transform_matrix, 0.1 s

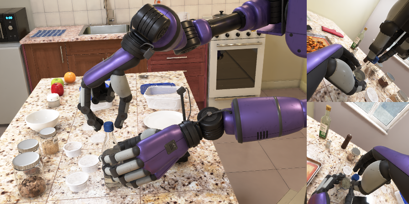R 1026 -389 246, 1 3 -100, 65 -76 -1, 38, tips 27 51 217, 41 115 219, 11 114 219, -17 70 115, -37 68 103. L 1023 -384 126, 33 -87 -38, -94 -35 0, 58, tips 26 -40 217, 37 -124 219, 7 -124 219, -22 -119 213, -48 -123 191. Camera 1606 408 740, -64 -65 -41, -70 71 -4
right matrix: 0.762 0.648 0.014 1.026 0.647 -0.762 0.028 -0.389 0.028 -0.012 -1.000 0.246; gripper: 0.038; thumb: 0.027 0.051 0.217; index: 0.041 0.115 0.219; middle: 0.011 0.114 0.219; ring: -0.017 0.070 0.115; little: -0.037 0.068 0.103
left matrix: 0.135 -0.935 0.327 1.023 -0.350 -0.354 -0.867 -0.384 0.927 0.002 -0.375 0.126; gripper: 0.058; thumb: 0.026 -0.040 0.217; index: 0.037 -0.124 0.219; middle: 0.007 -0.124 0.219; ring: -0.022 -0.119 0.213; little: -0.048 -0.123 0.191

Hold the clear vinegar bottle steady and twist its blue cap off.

right matrix: 0.840 0.542 0.000 1.025 0.542 -0.840 0.003 -0.387 0.001 -0.002 -1.000 0.245; gripper: 0.019; thumb: 0.027 0.060 0.217; index: 0.041 0.104 0.219; middle: 0.011 0.103 0.219; ring: -0.017 0.070 0.116; little: -0.037 0.068 0.104
left matrix: 0.140 -0.935 0.327 1.024 -0.352 -0.356 -0.866 -0.383 0.925 0.006 -0.379 0.122; gripper: 0.043; thumb: 0.024 -0.071 0.210; index: 0.036 -0.107 0.215; middle: 0.007 -0.116 0.217; ring: -0.022 -0.116 0.212
